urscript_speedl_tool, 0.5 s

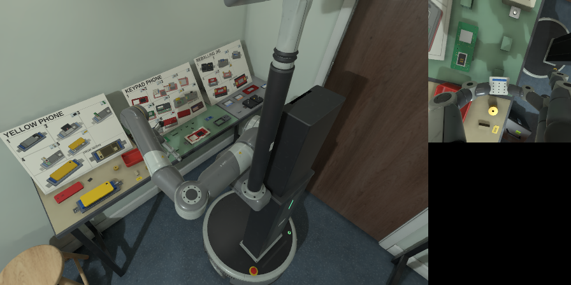R -263 819 715, 15 97 16, 82 -3 -58, 31, tips 0 -29 158, 30 104 172, 0 25 160, -30 104 172. Base. Camera 859, 0 72 70, 100 0 0

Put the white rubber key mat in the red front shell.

speedl(in_tool([0.061, 0.014, -0.054, 0.45, -0.41, 0.12]), a=5)
rq_move(228)
set_thumb([0.000, 0.000, 0.000])
set_index([0.000, -0.005, 0.003])
set_middle([0.000, 0.000, 0.000])
set_ring([0.000, -0.005, 0.003])
set_base([0.000, 0.000, 0.000])
